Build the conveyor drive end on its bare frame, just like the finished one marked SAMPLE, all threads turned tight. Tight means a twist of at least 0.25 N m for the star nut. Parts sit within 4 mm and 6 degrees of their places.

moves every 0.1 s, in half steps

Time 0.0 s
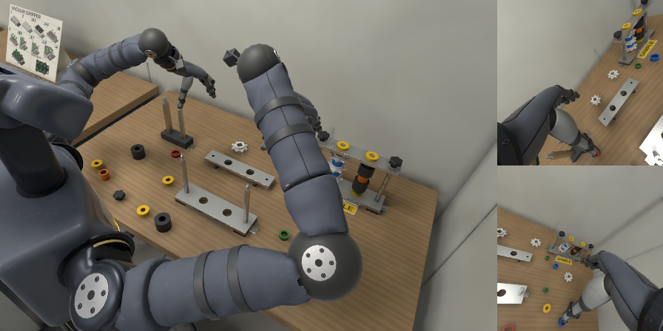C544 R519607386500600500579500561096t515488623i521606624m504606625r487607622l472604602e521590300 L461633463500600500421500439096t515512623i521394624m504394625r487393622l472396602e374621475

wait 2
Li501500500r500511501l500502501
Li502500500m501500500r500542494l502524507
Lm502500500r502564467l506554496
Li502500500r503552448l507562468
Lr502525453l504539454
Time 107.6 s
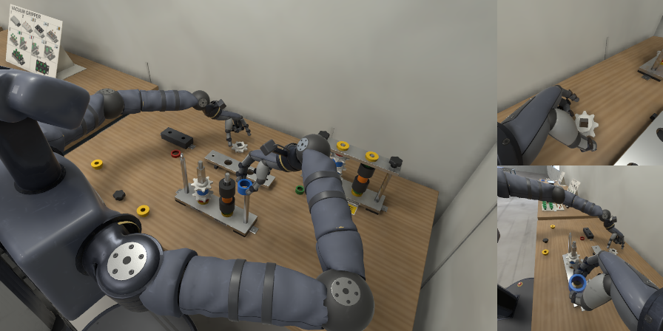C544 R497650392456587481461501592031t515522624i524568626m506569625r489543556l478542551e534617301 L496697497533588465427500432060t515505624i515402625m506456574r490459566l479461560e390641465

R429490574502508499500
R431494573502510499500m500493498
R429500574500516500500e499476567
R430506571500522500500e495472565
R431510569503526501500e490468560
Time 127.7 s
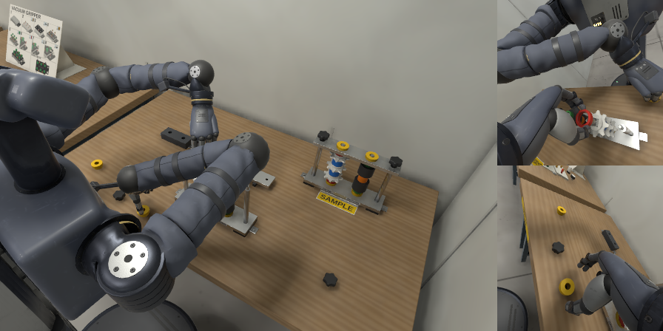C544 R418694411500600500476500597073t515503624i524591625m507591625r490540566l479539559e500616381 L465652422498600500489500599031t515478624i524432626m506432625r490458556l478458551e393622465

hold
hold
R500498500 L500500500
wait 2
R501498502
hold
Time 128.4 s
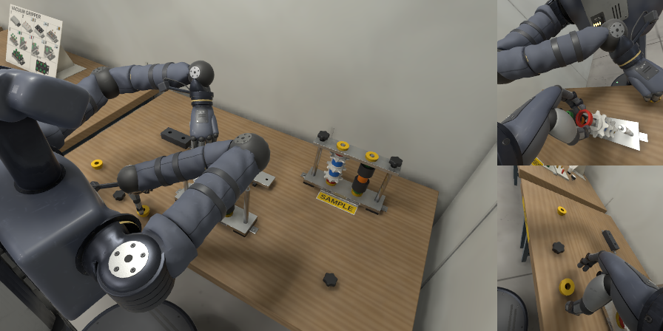C544 R418694411500600500476500597073t515503624i524591625m507591625r490540566l479539559e500617381 L465653422498600500489500599031t515478624i524432626m506432625r490458556l478458551e393622465

hold
hold
L502514499498500501500
L503530498497500504500
L502540499
L500540500
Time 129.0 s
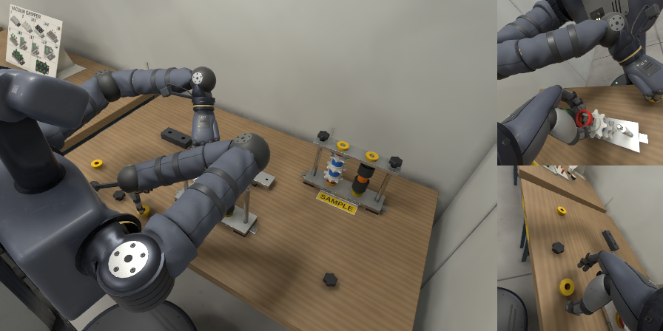C544 R418694411500600500476500597073t515503624i524591625m507591625r490540566l479539559e500617381 L466658422497600499489501599031t515478624i524432626m506432625r490458556l478458551e394626465

L500534500
L500528500
L499522498
L499518498
L500512500
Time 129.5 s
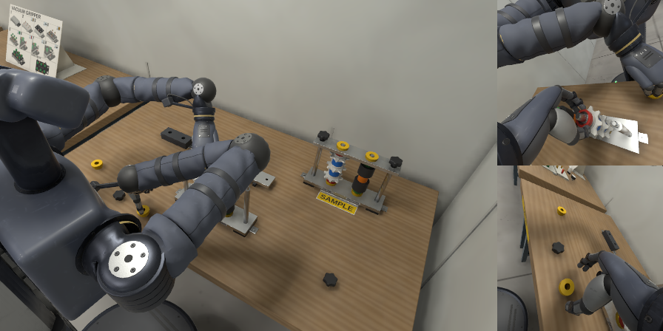C544 R418694411500600500476500597073t515503624i524591625m507591625r490540566l479539559e500617381 L466666422497600498489501599031t515478624i524432626m506432625r490458556l478458551e393630465

L500504500
hold
Lt502487497r500499500
hold
hold
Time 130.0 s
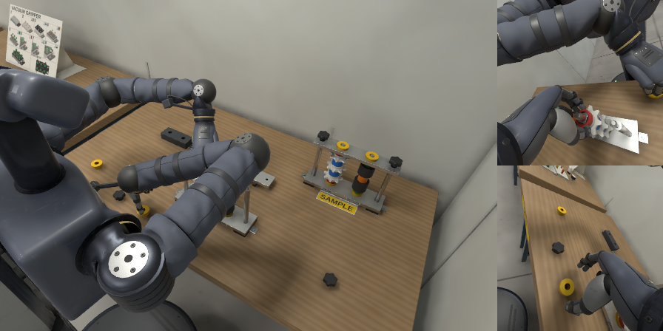C544 R418694411500600500476500597073t515503624i524591625m507591625r490540566l479539559e500617381 L466666422497600499489501599031t516478624i524432626m506432625r490457556l478458551e393630465

Le497484502
Le496460505
Re500498500 Le497446502
Le497444499
Le496448497
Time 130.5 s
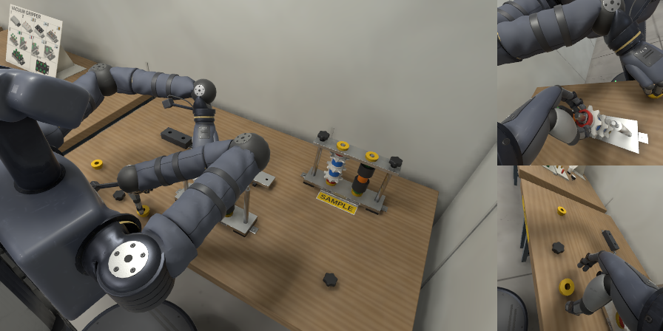C544 R418694411500600500476500597073t515503624i524591625m507591625r490540566l479539559e500617381 L466666422497600499489501599031t516478624i524432626m506432625r490457556l478458551e392620465

Le497446495
hold
Le501484497
hold
hold
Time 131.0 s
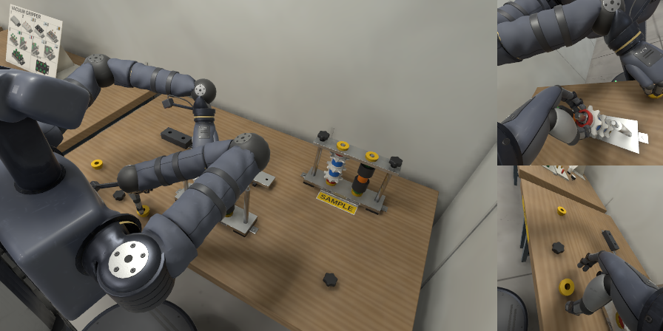C544 R418694411500600500476500597073t515503624i524591625m507591625r490540566l479539559e500617381 L466666422497600499489501599031t516478624i524432626m506432625r490457556l478458551e392612464

hold
Lt500491499i500504499m500504499
Lt500498500i500501500m500501500
Lt500501500i500499500m500499500
Lt500502500i500497500m500497500
Lt500503500i500496500m500496500
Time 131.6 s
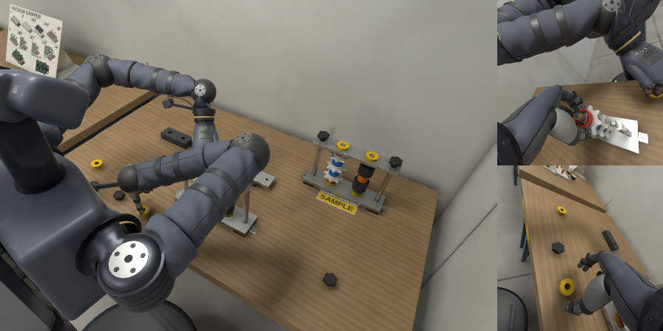C544 R418694411500600500476500597073t515503624i524591625m507591625r490540566l479539559e500617381 L466666422497600499489501599035t516480624i524430626m506430625r490457556l478458551e392612464

Lt500505500i500493500m500493500r500500501l500500501
Lt500513500i500485500m500486500r500503503l500502504
Lt500520500i500479500m500480500r500502506l500501503
Lt499519500i500479500m500480500r500501504l501502505
Lr500500503l501500503
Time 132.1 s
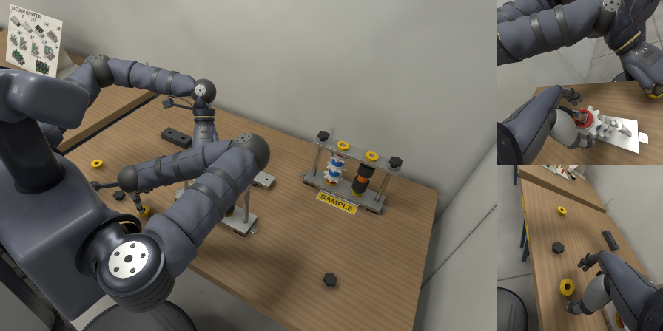C544 R418694411500600500476500597073t515503624i524591625m507591625r490540566l479539559e500617381 L466666422497600499489501599080t515501625i524405626m506406626r490459561l478460555e392612464

Lr500500502l500500503
Lt500501500r500500502l500500502
Lr500500502
Lr500500502l500500501
L502492499r500500502l500500501
L503474498500498500500
L510452497500496500500r500501501
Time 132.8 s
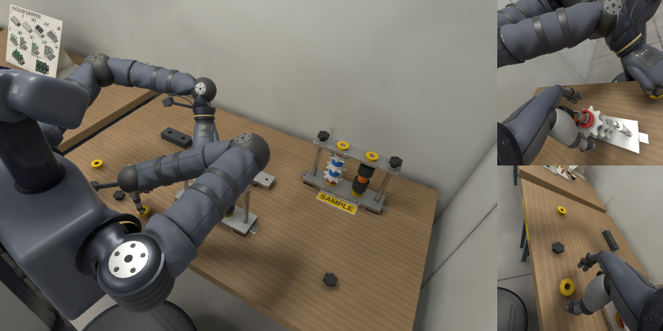C544 R418694412500600500476500597073t515503624i524591625m507591625r490540566l479539559e500617381 L466664422497600499488501599086t515504624i524402626m506403626r490459565l478460559e392611464

L523430496500490500500r500501501e512464489
L530418497500482500500l501501501e510454485
L533422502500472500500e504456486
L530440508500466500500
L521466518500464500500
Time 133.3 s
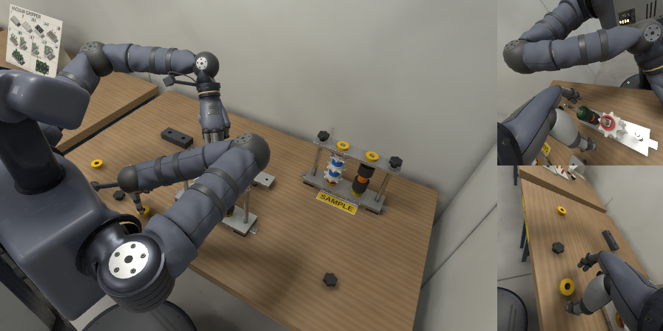C544 R418694411500600500476500597073t515503624i524591625m507591625r490540566l479539559e500617381 L473645422497600498469501595086t515504624i524402626m506403626r490460566l479461560e394601461

L514492524499464498500
L506512527501464497500
L502522529502464499500e468494509
L502528529500464500500e470494508
L502530529500464500500
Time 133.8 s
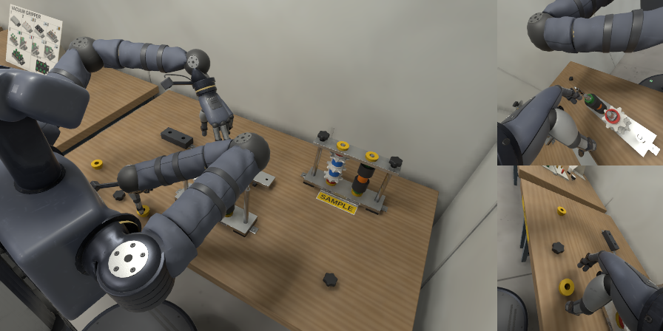C544 R418694411500600500476500597073t515503624i524591625m507591625r490540566l479539559e500616381 L476647429498600497439501579086t515504624i524402626m506403626r490460566l479461560e386600463

L500530530502464499500
L500530530502464499500
L500528530500464500500
L502528529500464500500e481488499
L502528529502464499500e482482496
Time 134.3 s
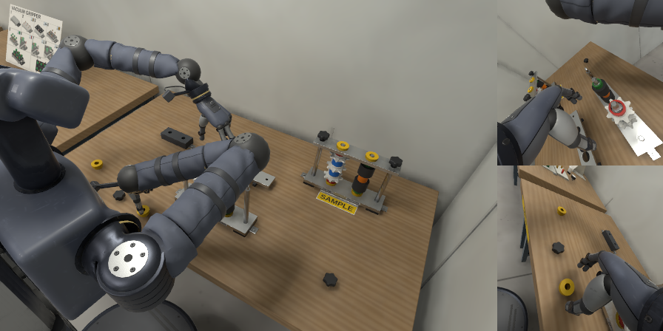C544 R418694412500600500476500597073t515503624i524591625m507591625r490540566l479539559e500617381 L476656438499600497416501554086t515504624i524402626m506403626r490460566l479461560e380599464

L502530529502464499500e486484496
L504530528502464499500e488482495
L504528528502464499500e498478492
L506528527500464500500e505474488
L507530526500464500500e513472486
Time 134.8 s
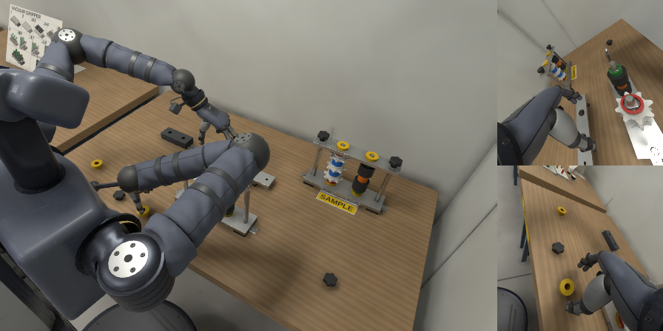C544 R418694412500600500476500597073t515503624i524591625m507591625r490540566l479539559e500617381 L477664445500600498403501522086t515504624i524402626m506403626r490460566l479461560e378593462

L509530525503464501500e517476486
L510528522503464501500e521482488
L512528521500464500500e524488489
L513528520500462500500e525492491
L515530519500462500500e528500493
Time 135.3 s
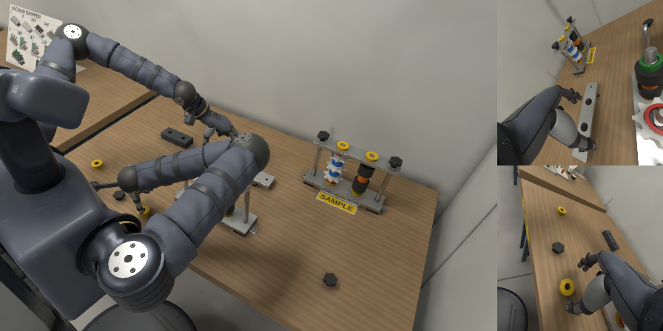C544 R418694411500600500476500597073t515503624i524591625m507591625r490540566l479539559e500617381 L480672452500600498401500488086t515504624i524402626m506403626r490460566l479461560e384589459

L517530518500464500500e529510498
L519530517502464499500e529524502
L520530516502462499500e529534507
L523528517502462499500e529538507
L522528515500462500500e532540505
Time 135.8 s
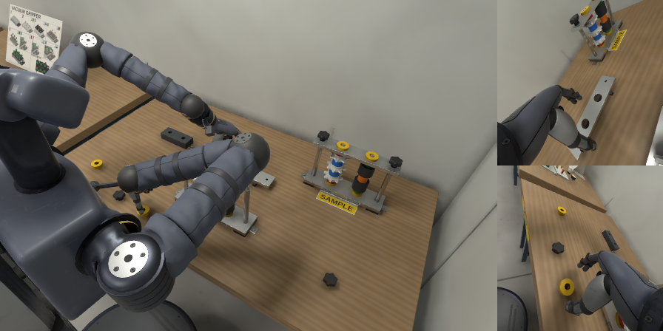C544 R418694412500600500476500597073t515503624i524591625m507591625r490540566l479539559e500616381 L485680457501600499410500455086t515504624i524402626m506403626r490460566l479461560e391596460

L523530512500464500500
L524528514500464500500
L524528514501464502500
L523530512501464502500
L523530512502464499500
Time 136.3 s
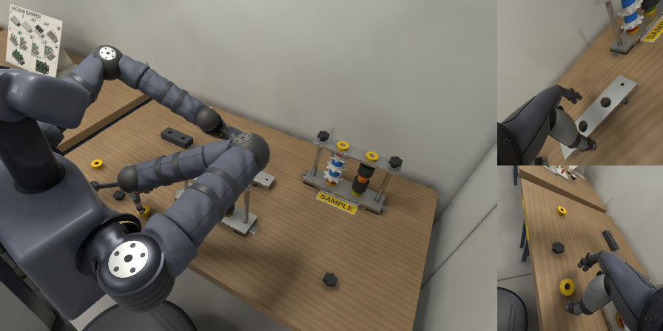C544 R418694411500600500476500597073t515503624i524591625m507591625r490540566l479539559e500616381 L491688460500600499431499428086t515504624i524402626m506403626r490460566l479461560e403604458

L523528512502466499500e539534487
L518522511500472500500e527540494
L511516508500480500500e513536499
L505508504e507522501
Le503510501
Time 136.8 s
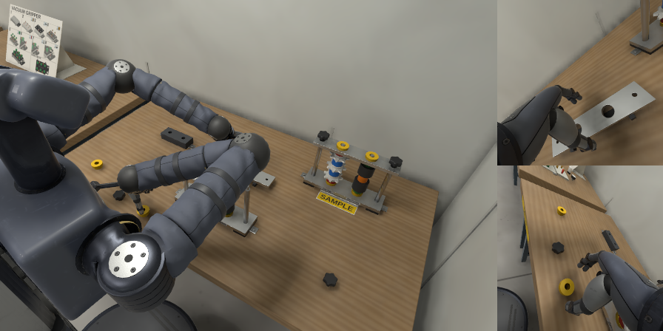C544 R418694412500600500476500597073t515503624i524591625m507591625r490540566l479539559e500616381 L495693463501600500448500414086t515504624i524402626m506403626r490460566l479461560e409612457

hold
hold
L502518499501500502500t500494500i500504500m500505500e501520502
L501538497t500488500i500510500m500512500e505544504
L499548498
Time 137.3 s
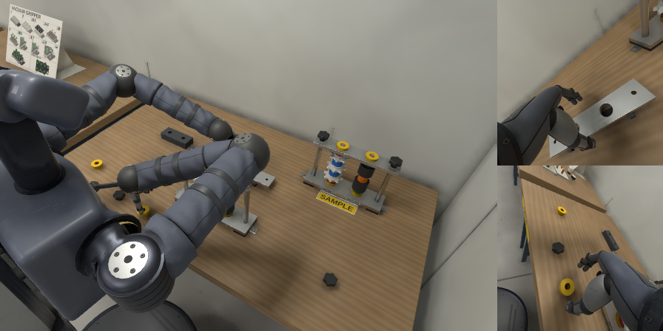C544 R418694411500600500476500597073t515503624i524591625m507591625r490540566l479539559e500616381 L496697462500600500448500414076t515498625i524407626m506408626r490460566l479461560e410617457

L501544502t500489500i500509500m500512500
L500532500t500489500i500509500m500512500
L499516498t500490500i500510500m500505500
Lt500502500i500509500m500502500
L500502500t501488499i499502499m500507498r500499499l500500499
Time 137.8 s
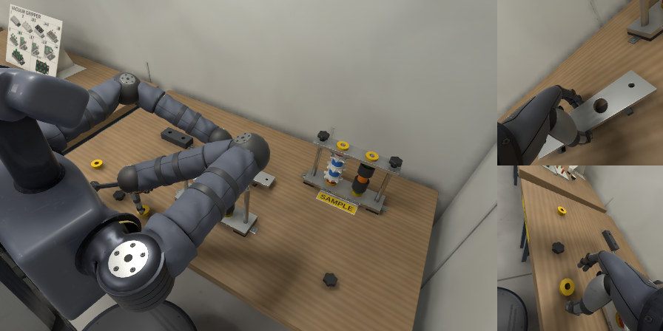C544 R418694411500600500476500597073t515503624i524591625m507591625r490540566l479539559e500616381 L495704463500600500448500414053t515488625i524420626m506419626r490460566l479461560e410622457

Lt502473495i498508499m499515496r500500497l500500497
Lt503460489i498513498m499519494l501500497
Li499514498m499519494r500500497
Lt504459488i499519497m500524493r500500497l501499497
Lr500500497
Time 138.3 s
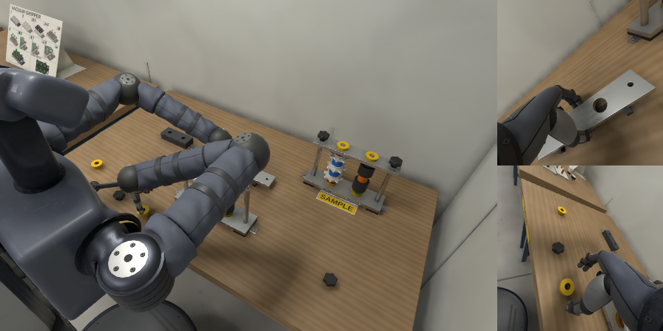C544 R418694411500600500476500597073t515503624i524591625m507591625r490540566l479539559e500616381 L496704463500600500448500415050t515485624i523420626m506421625r490460562l479461556e410622457

Lt503461488r500500497
R502496499 Lt502466491i499515498m499520495r500500497l500500498
R518482495 Lt501470493i499512498m499518495l500500498
R538462490 Lt501474494i499511498m499516496r500499497l500500498
R558444486500502500500 Lt501476495i499509498m500515496l500499498
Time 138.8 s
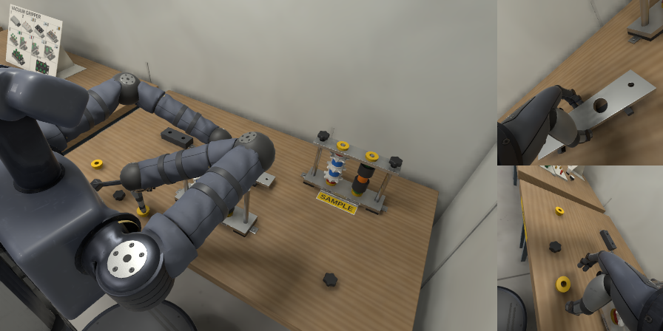C544 R422690411500600500476500597073t515503624i524591625m507591625r490540566l479539559e504613378 L495704463500600500448500414050t515486625i524421626m506421626r491460558l479460553e410622457

R568434483 Lt501477496i499509499
R572428481500502500500 Lt501475495m500516496r499499499
R574428481500502500500e554436404 Lt501470493i499512498m499518495l500499499
R574428481500502500500 Lt501468492i499513498m499519495r499498499
R574428484500502500500 Lt502465491i499515498m499521494
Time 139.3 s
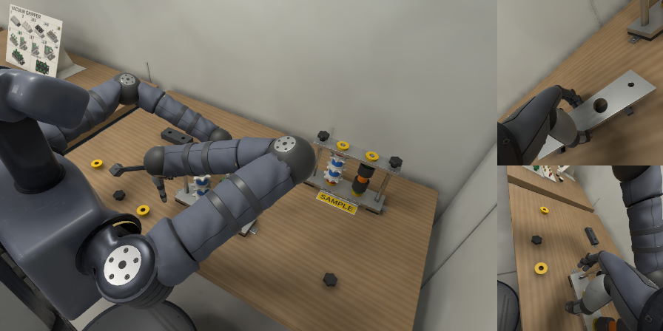C544 R441671406500600501478499598073t515503624i524591625m507591625r490540566l479539559e519597354 L496704463500600500448500414050t515486624i524421625m506421625r490458556l478459551e410622457

R578434484 Lt502463490i499516498m499522494
R583440484499502498500
R588448485 Lt502464491i499515498m500521494
R593456490 Lt502466492i499513498m500520495
R598466491e517516403 Lt501469493i499512498m500518495
